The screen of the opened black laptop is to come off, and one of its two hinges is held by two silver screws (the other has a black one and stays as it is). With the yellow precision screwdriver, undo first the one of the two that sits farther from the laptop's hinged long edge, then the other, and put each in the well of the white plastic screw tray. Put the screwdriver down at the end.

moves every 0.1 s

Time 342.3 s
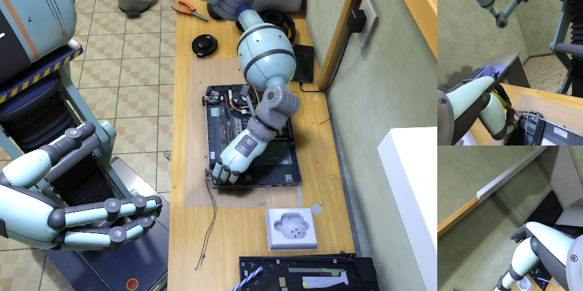C556 R473579296569532565567507426096t515488623i521606624m504606625r487607622e373623258 L504685353478598501559513580000t518466606i519444607m507457570r490460562e507630448

L499501501m500500497
Li501505497m500500497r500500497
L497501501500500498500m500500497
L494500501500500492500
L490500502500500487500m500500497r500499498
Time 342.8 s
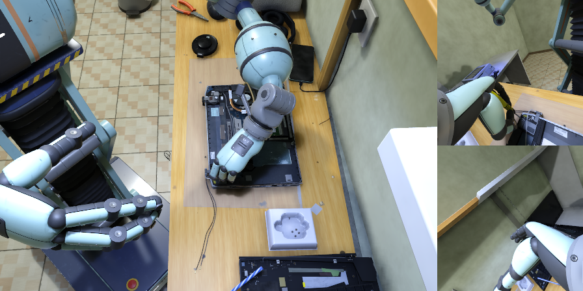C556 R473579296569532565567507426096t515488623i521606624m504606625r487607622e373623258 L503685352486599501560508580000t518466606i519444607m507456566r490460558e507630449

L489501502500500486500
L491501502500495488500
L496502501501480493500t501494498m500499498r500499499
L500502501501466498500
L501502502500460500500
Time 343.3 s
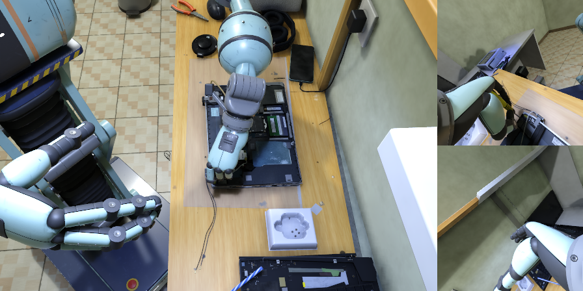C556 R473579296569532565567507426096t515488623i521606624m504606625r487607622e373623258 L502685352500600501529499596001t518465606i519444607m507455563r490458556e506626456

L501502502500459500500r499499499
L500502502500460499500
L500502502500460499500
L501501502500459500500
L501501503499459500500
